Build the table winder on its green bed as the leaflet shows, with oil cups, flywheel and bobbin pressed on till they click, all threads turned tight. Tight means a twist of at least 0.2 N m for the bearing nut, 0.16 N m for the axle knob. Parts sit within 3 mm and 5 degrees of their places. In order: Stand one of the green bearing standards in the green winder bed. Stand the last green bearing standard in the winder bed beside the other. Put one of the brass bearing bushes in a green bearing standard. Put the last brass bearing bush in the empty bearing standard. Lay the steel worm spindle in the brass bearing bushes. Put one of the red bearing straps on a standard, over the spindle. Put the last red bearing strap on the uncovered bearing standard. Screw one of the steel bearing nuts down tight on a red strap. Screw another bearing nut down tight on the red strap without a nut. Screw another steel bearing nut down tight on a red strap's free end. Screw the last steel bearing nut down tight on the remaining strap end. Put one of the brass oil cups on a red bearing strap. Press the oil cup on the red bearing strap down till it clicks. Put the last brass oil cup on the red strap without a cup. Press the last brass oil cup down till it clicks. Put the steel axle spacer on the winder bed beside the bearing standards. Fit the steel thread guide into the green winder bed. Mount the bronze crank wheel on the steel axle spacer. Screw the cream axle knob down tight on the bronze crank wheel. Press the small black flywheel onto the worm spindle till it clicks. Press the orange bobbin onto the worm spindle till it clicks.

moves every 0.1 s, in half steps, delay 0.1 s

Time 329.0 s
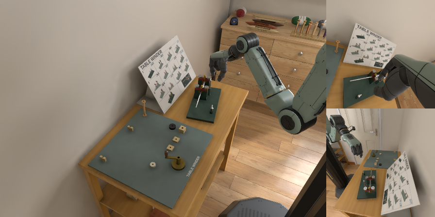C542 R561680507498600503454497589014t519533649i521580650m508552590r486548579e616665414

hold
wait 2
Rt500496501i500505501m500500503
Rt500483502i500520502m499504522
Rt500468501i503532501m497528548
Rt501466499i505535498m497554552
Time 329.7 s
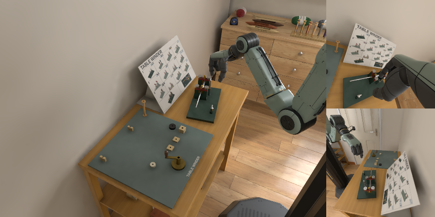C542 R561680507498600503454497589045t519516651i521600653m507558618r486548579e616665414

Rt500471496i509523497m501566532
Rt500484497i507512497m503538510
Rm503521500
hold
hold
